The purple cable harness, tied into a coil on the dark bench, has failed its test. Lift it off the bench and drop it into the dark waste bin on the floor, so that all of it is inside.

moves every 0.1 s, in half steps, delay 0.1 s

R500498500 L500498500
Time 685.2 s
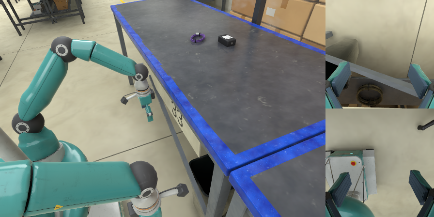C541 R483647300500600500534500406096e426552275 L470656423500600500466500594096e405566420

R500494500 L498494499
R498482499e500484500 L498482499e500484500
R498466499e500468500 L498466499e500468500
R498454499e500460500 L500454500e500460500
R500448500e496458500 L500446500e498458499
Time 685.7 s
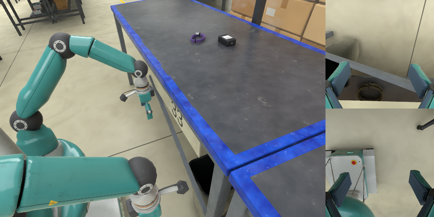C541 R483642300500600500534500406096e426548275 L470651423500600500466500594096e405562420

R499450502e497458501 L500450500e498458499
R498454499e500460500 L500454500e500458500
R500458500e500460500 L500460500e500460500
R500460500e502460501 L498460499e500460500
R500460500e502460501 L497460501e500460500
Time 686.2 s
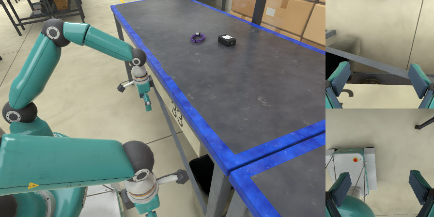C541 R483630300500600500534500406096e425537275 L470639423500600500466500594096e405551420

R498458499e500460500 L499456502e500460500
R498458499e500460500 L500456500e500460500
R498460499e502460501 L500462500e502462501
R500472500e506464501 L498472499e504466500
R500486500e506480501 L498486499e503482502
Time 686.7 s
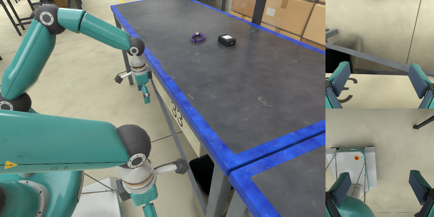C541 R483619300500600500534500406096e425525275 L470628423500600500466500594096e405540420

hold
hold
hold
hold
L497476510506512501500
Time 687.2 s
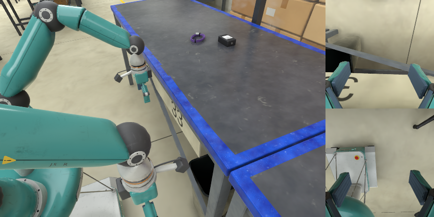C541 R483618300500600500534500406096e426523275 L470627423500600500466500594096e405537420

L492454521514524504500
L488430535522536506500
L487416544530548509500
L491410549531552510500
L499412551532552513500
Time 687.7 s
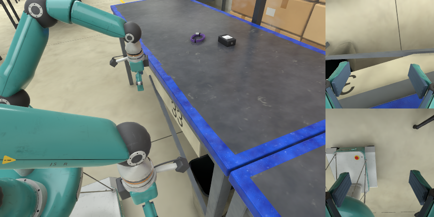C541 R483618300500600500534500406096e426523275 L468611431498598519498481598096e401533418

L509420555532552513500
L518430558532552513500
L529440560532552513500
L538448561532554513500
L548456564532554513500
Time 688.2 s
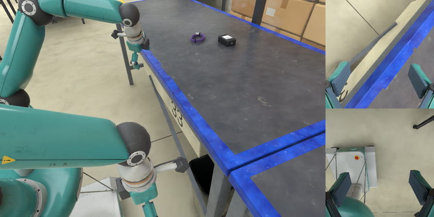C541 R483618300500600500534500406096e426523275 L472592447504588547547457577096e399530415

L555460567530552512460
L563468566530552512460
L567472567532554513460
L570480566534554514460
L573484565534552514460
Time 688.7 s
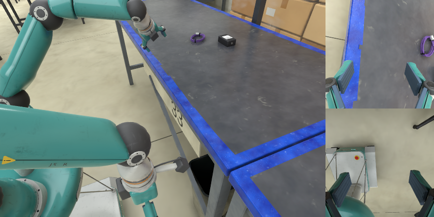C541 R483618300500600500534500406096e426523275 L489583466522573565581449529081e404535417

L573488565532552513460
L574492564533552511460
L571498560535552512460
L571504557537552513469
L567508555538550511500
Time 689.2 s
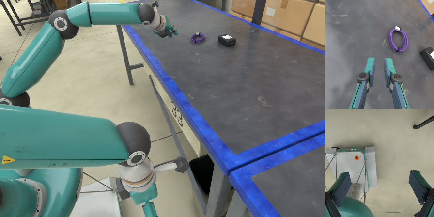C541 R483618300500600500534500406096e426523275 L509581483546556569588462472009e412545422

L565512551537550508500
L559516545541550506500
L552518541542546504500
L541516532536538503500
L529514522528528501500
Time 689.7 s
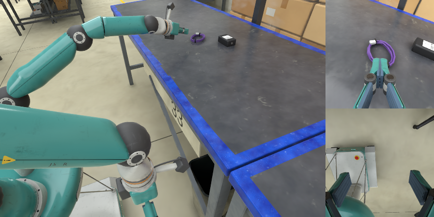C541 R483618300500600500534500406096e426523275 L525585496571537560567489427000e418560430

L518510513519518500500
L512504507513512498500
L507502504507506500500
L502498501
hold
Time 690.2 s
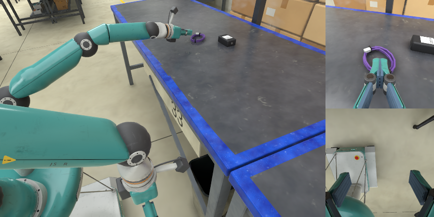C541 R483618300500600500534500406096e426523275 L529588499578529555557500418000e419568433

hold
hold
hold
L498496499
hold
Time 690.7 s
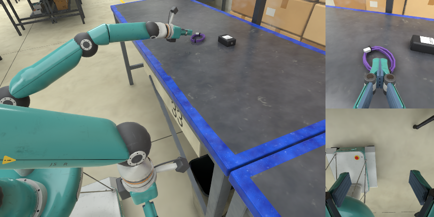C541 R483618300500600500534500406096e426523275 L529588499578529555557500418000e419568433

hold
hold
L509516505500502500500
L518536509
L516538508
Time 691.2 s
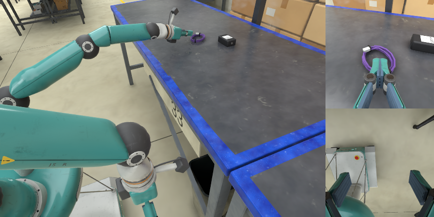C541 R483618300500600500534500406096e426523275 L530590499579529554557500418000e420570433

L507522504
L496510500
L490510497
L482510491495500504500
L470510484493500507500
